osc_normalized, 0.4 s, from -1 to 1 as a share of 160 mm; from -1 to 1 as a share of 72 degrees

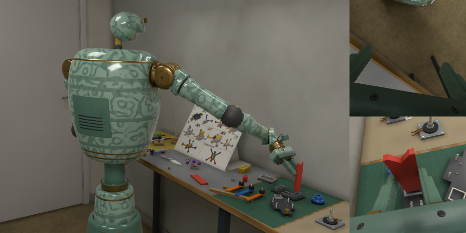R 231 -771 964, -40 -71 -58, -87 48 1, 34. L 287 66 906, 0 0 -100, 0 100 0, 110. Base. Camera -1321 -902 1483, 89 41 -20, 42 -91 3

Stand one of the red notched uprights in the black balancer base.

[0.000, -0.002, -0.087, 0.000, 0.000, 0.000, 0.55, 0.000, 0.000, 0.000, 0.000, 0.000, 0.000, -1.00, 0.000, 0.000, 0.000]
